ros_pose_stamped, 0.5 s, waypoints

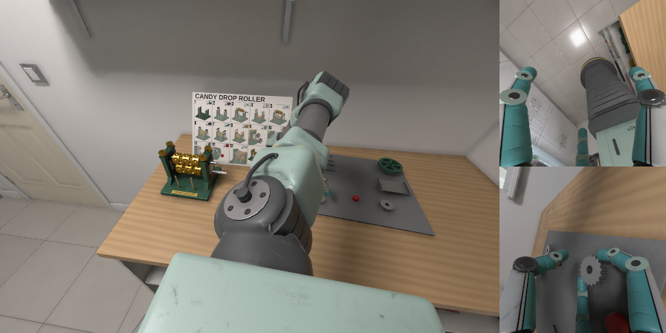R -138 -570 35, -78 41 -48, 43 -23 -88, 50, tips 0 -33 146, 29 16 146, -29 16 146. L 453 11 432, 0 0 -100, 0 -100 0, 142, tips 0 82 147, 71 -41 147, -71 -41 147. Base. Head -80 42. Camera 38 -86 583, 13 -73 -67, -98 -18 0
right_pose: {position: {x: -0.1385, y: -0.5702, z: 0.0350}, orientation: {x: -0.738, y: -0.444, z: 0.264, w: 0.435}}
right_gripper: {position: 0.0498}
right_thumb: {thumb_x: 0.0000, thumb_y: -0.0330, thumb_z: 0.1464}
right_index: {index_x: 0.0289, index_y: 0.0161, index_z: 0.1464}
right_middle: {middle_x: -0.0285, middle_y: 0.0160, middle_z: 0.1465}
left_pose: {position: {x: 0.4529, y: 0.0109, z: 0.4321}, orientation: {x: -1.000, y: 0.000, z: 0.001, w: 0.001}}
left_gripper: {position: 0.1421}
left_thumb: {thumb_x: 0.0000, thumb_y: 0.0820, thumb_z: 0.1466}
left_index: {index_x: 0.0711, index_y: -0.0410, index_z: 0.1465}
left_middle: {middle_x: -0.0711, middle_y: -0.0410, middle_z: 0.1465}
base: {forward: 0.0000, left: 0.0000, turn_left: 0.000}
head: {pan: -1.394, tilt: 0.734}

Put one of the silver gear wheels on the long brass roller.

right_pose: {position: {x: -0.1378, y: -0.5706, z: 0.0350}, orientation: {x: -0.738, y: -0.445, z: 0.263, w: 0.434}}
right_gripper: {position: 0.0229}
right_thumb: {thumb_x: 0.0000, thumb_y: -0.0208, thumb_z: 0.1432}
right_index: {index_x: 0.0151, index_y: 0.0085, index_z: 0.1415}
right_middle: {middle_x: -0.0148, middle_y: 0.0084, middle_z: 0.1416}
left_pose: {position: {x: 0.4532, y: 0.0107, z: 0.4329}, orientation: {x: -1.000, y: 0.000, z: 0.001, w: 0.001}}
base: {forward: 0.0005, left: 0.0001, turn_left: 0.000}
head: {pan: -1.392, tilt: 0.734}
